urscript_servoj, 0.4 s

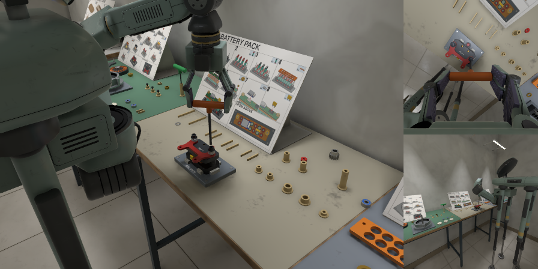R joints -80 113 51 124 48 105 -97, 510 38 220, 0 0 -100, 63 -78 0, 83. Torso joints 587. Base. Camera 86 -554 572, 48 71 -52, 81 -58 -5
servoj([-1.4027, 1.9796, 0.8852, 2.1619, 0.8303, 1.8374, -1.6880])
rq_move(79)
set_torso([0.587])
set_base([0.000, 0.000, 0.0000])

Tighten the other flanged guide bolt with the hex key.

servoj([-1.4032, 1.9708, 0.9004, 2.1700, 0.8452, 1.8289, -1.6839])
rq_move(103)
set_base([0.000, 0.000, 0.0001])
